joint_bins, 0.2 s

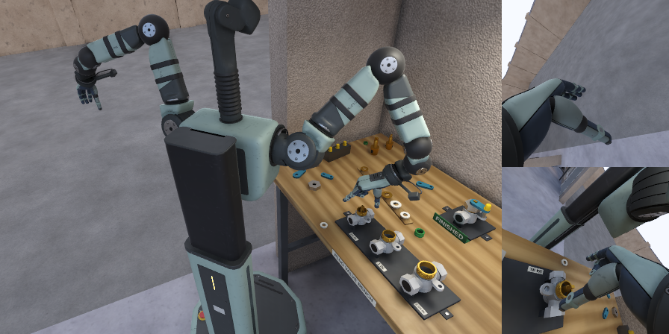R joints 149 27 -72 126 -38 -65 -164, 148 -378 113, -1 21 -98, -32 93 20, 60, tips 13 -11 103, 13 87 105, 5 37 63, -8 34 55. L joints 167 10 -115 111 -43 -23 -7, 75 629 320, 0 3 -100, -31 -95 -3, 81, tips 13 10 103, 18 -89 104, 3 -89 105, -11 -90 102. Torso joints 717. Base. Camera -659 -465 810, 70 41 -58, 46 -89 -7

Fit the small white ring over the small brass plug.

128 124 125 128 122 125 131 190 128 128 128 128 128 128 128 128 128 128 128 128 128 128 128 128 128 128 128 255 128 128 128 128 128 128 128 128 128 128 128 128 128 128 128 128
